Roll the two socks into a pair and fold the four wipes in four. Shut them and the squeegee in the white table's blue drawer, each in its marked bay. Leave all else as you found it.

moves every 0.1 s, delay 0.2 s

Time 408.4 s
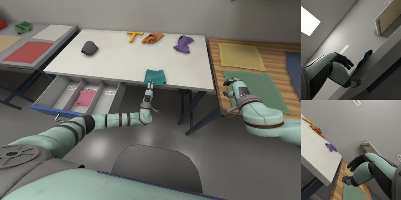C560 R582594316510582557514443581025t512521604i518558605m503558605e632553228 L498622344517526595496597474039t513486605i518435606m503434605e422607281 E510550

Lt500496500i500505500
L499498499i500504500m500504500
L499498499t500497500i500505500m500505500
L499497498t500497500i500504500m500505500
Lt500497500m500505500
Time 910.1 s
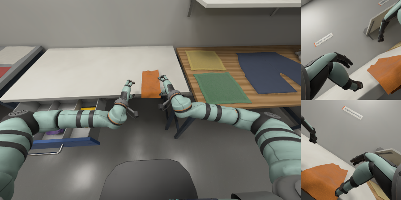C555 R515606346464571560496435575081t513493604i518587605m503587605e603585279 L477607342525561575503577436055t513494604i518427605m503427605e396579279 E497545

R501502490505499502500t500498499i500502499m500495500 L512501492501503498500t500502500
R501503488505499502500t500502500i500500499m500495500 L514502491501503498500t500502500i500498500m500498500
R500506485508498503500t500501500i500499499m500499500 L518504489502503498500t500502500
R500509483510497503500t500510501i500502500m500498500 L520507487503504497500e513512502
R500509484508498502500t500501500i500508498m500497500 L517506488503503497500
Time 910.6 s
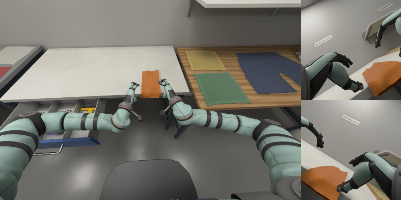C555 R516608341460564566497427569068t513499605i518579607m503580605e605589274 L484609338531558575503579438059t513496604i518425605m504425605e400582279 E497545

R499507488506499501500t500500499i500503498 L513504491502502499500
R499503493t500501500 L507502495
Rt501519499i500493501m500494500
Rt500499500i500508498m500499500
R500499500i500505498m500501500
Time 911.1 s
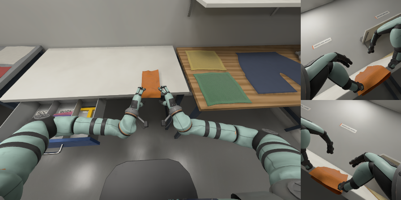C555 R515612334456554572497419559062t513503605i517577607m503577605e605595267 L492612333536554576503581441061t513498604i518424605m503424605e405588279 E497545

R500500499501500501500t499496500i500504499m500501500 L500499498501500499500
R499504495504499501500t500495499i500499498m500501500 L501504495504500499500
R498509491507499500500m500501500e496507496 L501509492507501500500
R497514491509500501500e493510495 L501514492510501501500
R497517494511499501500 L501518493511501500500
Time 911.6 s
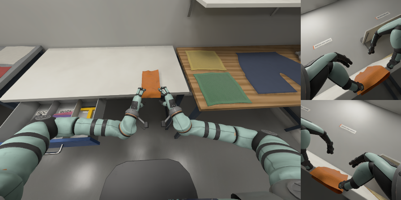C555 R515613334455552573497418557058t513506605i517576608m503576605e605596266 L492613332537552577503582443061t513498604i518424605m503424605e406589278 E497545

R498519499512499501500 L501520498512501500500
R499519505512500501500 L500519505512500501500
R499514510510500501500 L499514511509500501500e514506502
R498508515507499500500 L499508515506500500500e512501506
R498503519503500500500 L499502519504500500500
